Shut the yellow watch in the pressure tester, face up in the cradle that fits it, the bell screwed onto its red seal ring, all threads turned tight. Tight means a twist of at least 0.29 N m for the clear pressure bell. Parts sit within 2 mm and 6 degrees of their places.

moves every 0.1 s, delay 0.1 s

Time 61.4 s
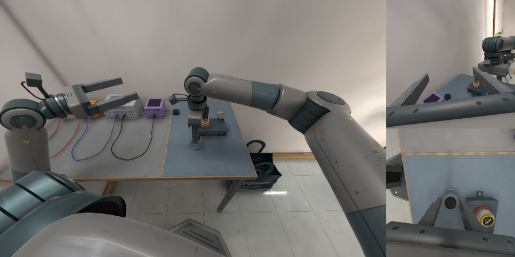C547 R502619345500600500513500599053e582559317 L440562357574507567567500426128e369628271

R501500499500500500500
R501499499500500500473
hold
hold
hold
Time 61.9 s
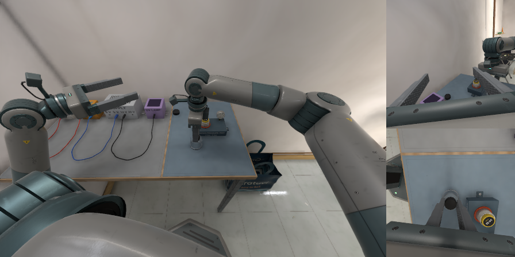C547 R502619345500600500514500599033e582560317 L440562357574507567567500426128e369628271

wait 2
R501496499500497500500
R501491500500494500500
R502484502500489500500
R502477503500485500500
R503471505500481500500
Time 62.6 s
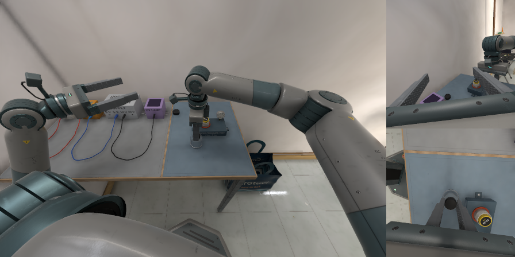C547 R502617345500600500506500600033e582558317 L440562357574507567567500426128e369628271

R504467507500478500500
R506466509500477500500
R506467511500476500500
R507469514501476500500e498475499
R508470516501476500500e498470498
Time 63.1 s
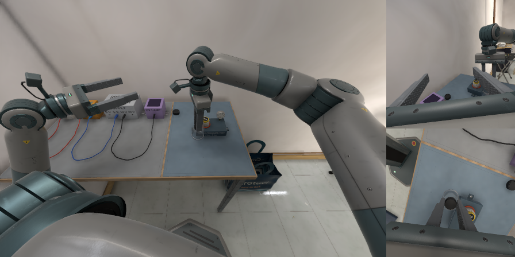C547 R504604349500600499475500597033e582551317 L440562357574507567567500426128e369628271

R510472519501476500500e498473498
R511475521500476500500e495479499
R513480524500476500500
R513485527500476500500
R514490528501476500500
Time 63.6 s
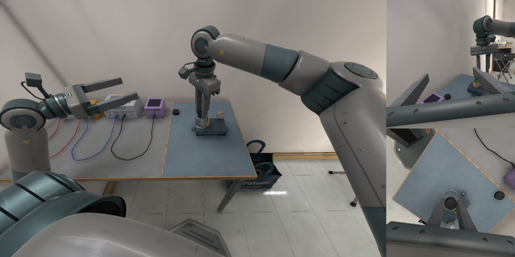C547 R508594358500600499444500583033e581541316 L440562357574507567567500426128e369628271

R514496529501476500500
R513503526501477500500
R512509523501479500500
R509511516501484500500
R506509510501489500500
